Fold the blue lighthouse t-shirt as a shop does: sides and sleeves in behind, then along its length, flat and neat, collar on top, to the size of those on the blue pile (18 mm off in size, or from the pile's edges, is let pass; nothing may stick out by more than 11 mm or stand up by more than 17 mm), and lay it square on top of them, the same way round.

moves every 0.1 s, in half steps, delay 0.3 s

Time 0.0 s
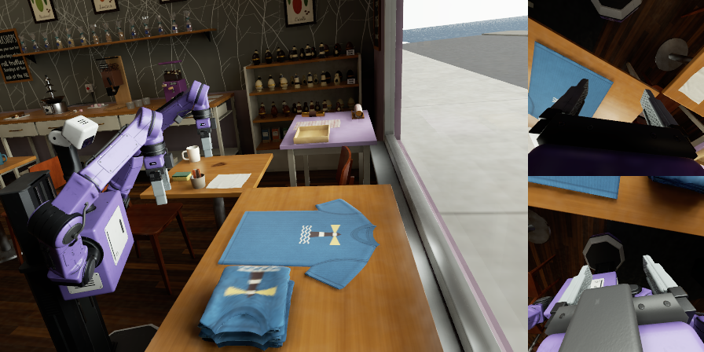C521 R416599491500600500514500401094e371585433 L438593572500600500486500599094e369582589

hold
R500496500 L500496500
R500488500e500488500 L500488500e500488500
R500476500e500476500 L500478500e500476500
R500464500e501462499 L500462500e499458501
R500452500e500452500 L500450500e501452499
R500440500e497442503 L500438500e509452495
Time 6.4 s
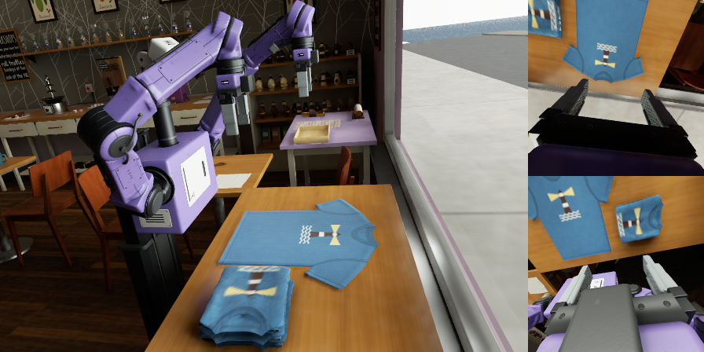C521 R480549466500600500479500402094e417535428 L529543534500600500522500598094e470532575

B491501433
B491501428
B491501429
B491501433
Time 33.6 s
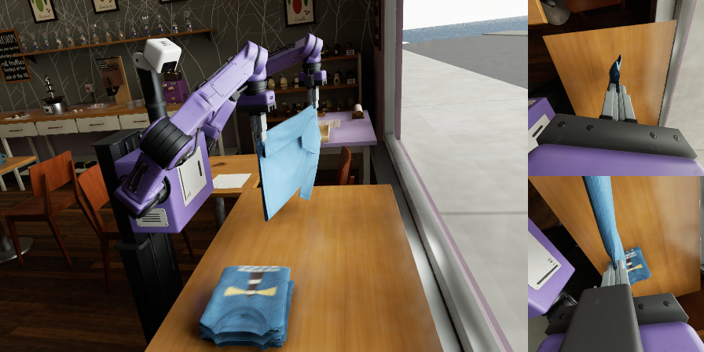C521 R493566495500600500589500454005e444545436 L542566591500600500589500454004e470538623

R558506477499484499500e514500517 L507506499501486499500
R560506476499484499500e514498520 L507506499500484500500
R560506479500484497500e519504520 L506506497500484500500
R560506479499486499500e522506523 L507506499500484500500
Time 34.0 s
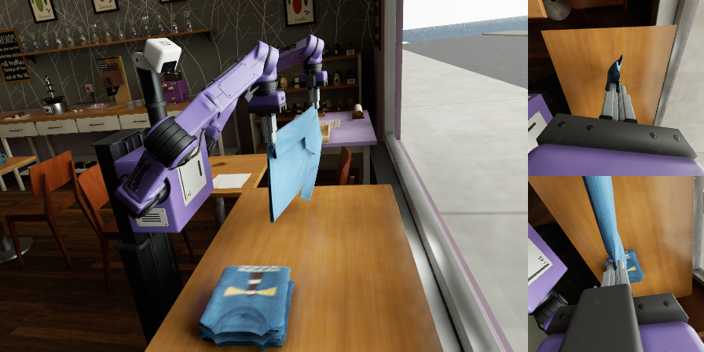C521 R500567492499600500592501460005e446546438 L543567591500600500592500460004e470538622

R560508479500486500500e525506526 L507508496500486500500
R560506479500486500500e526508530 L507506496500486500500
R558506480501484499500e523508530 L506506497500486500500
R553506483500486497500e522506529 L504504496500486500500
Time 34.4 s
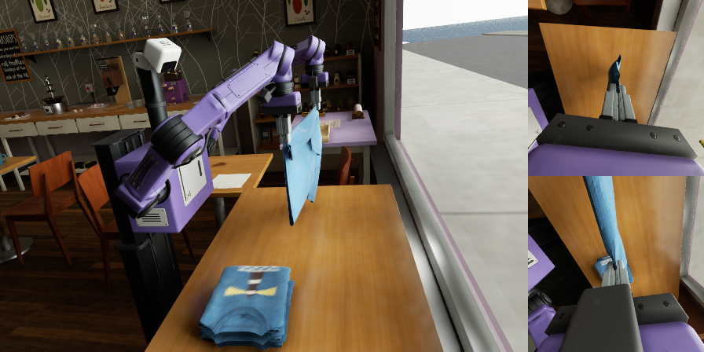C521 R510568488500600500595500468005e449546441 L544568591500600500595500468004e470538621

R541504488499490499500 L503504497500488500500
R528502492499492499500
R513502496 L497504500500496500500
R500506500 L493506501
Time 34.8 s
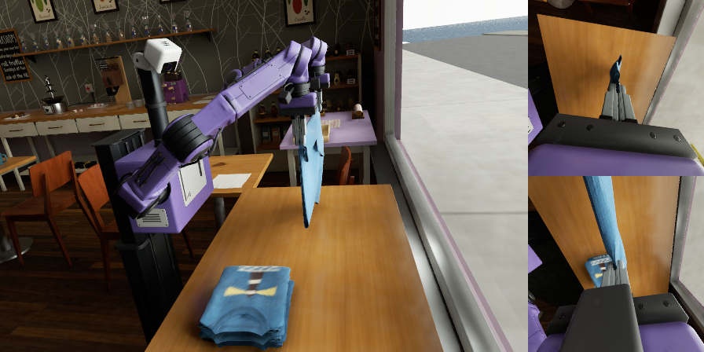C521 R521569485499600500597501477005e454547448 L546569590500600500597500477004e471538620

R489510503 L486510503
R480516502 L480516502
R472522505 L472522505
R467526506501500501500 L467526506
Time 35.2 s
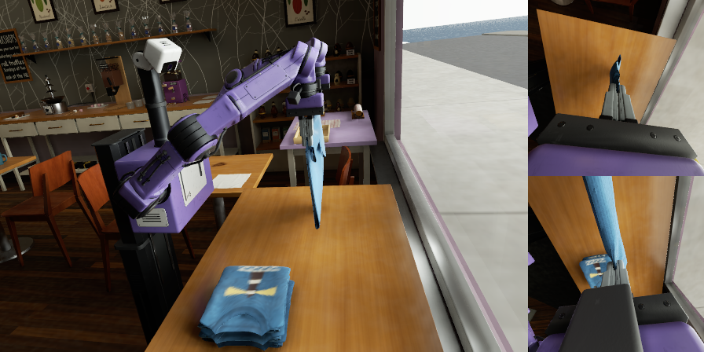C521 R523570484500600500598500480005e454548448 L545570590500600500598500480004e470538621

R463530508 L463530508500500503500
R460532508500500503500 L460532508
R460534508500500503500 L460534510
R459534509 L459534509500500503500
